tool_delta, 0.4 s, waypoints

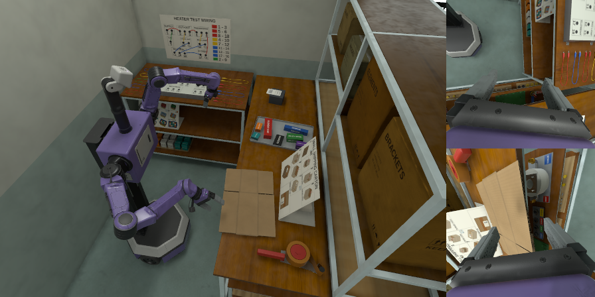R -55 1207 738, 70 71 -7, -70 71 8, 94. L -107 1005 1418, -20 92 33, 42 -23 88, 94. Base. Camera 1276, -1 72 69, 100 1 0

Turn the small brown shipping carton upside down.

R500500500 L375470540455504554500 B500500500
